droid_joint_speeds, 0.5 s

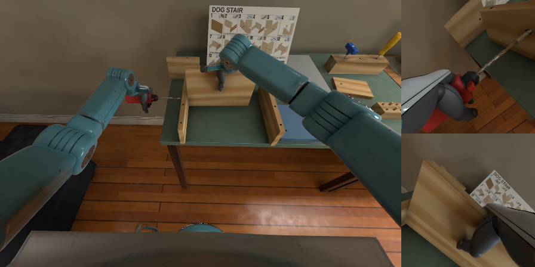R joints 73 10 -65 63 32 -69 49, 665 -69 935, 3 1 -100, 100 1 3, 11, tips 15 23 124, 21 49 125, 5 49 125. L joints 55 14 -27 47 25 -64 12, 647 249 813, -18 -4 -98, -98 -3 18, 0, tips 10 -24 125, 20 -39 107, 6 -32 88. Torso joints 323. Base. Camera 134 1 1366, 56 1 -83, 2 -100 0

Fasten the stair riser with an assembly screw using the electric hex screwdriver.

[0.00, 0.00, 0.00, 0.00, 0.00, 0.00, 0.00, 1.00, 0.000, 0.000, 0.000, 0.000, 0.002, 0.002, 0.001, -0.002, 0.000, 0.00, -0.02, -0.01, 0.01, -0.01, -0.01, 0.02, 1.00, 0.000, 0.000, 0.000, 0.000, 0.000, 0.000, 0.000, 0.000, 0.000, 0.000, 0.000, 0.000, 0.000]
